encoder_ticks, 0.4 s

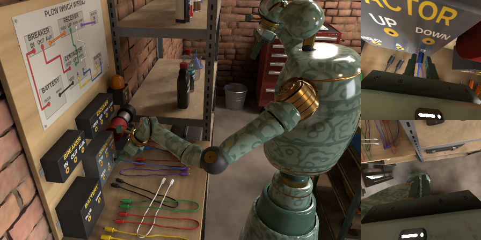R joints 131 36 -67 136 -98 118 -133, 264 -105 418, 32 12 -94, 35 -94 0, 6. L joints 50 33 -36 73 45 -76 59, 674 361 74, 62 17 -76, 26 -96 0, 24. Torso joints 355. Base. Camera 64 1118 794, 35 -79 -50, -92 -40 0
3539,2459,1291,3590,929,3389,533,6,2618,2422,1633,2874,2560,1182,2718,24,355,0,0,2048

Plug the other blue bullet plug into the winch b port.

3539,2460,1291,3590,929,3388,532,8,2585,2430,1651,3026,2595,1025,2829,24,355,0,0,2048
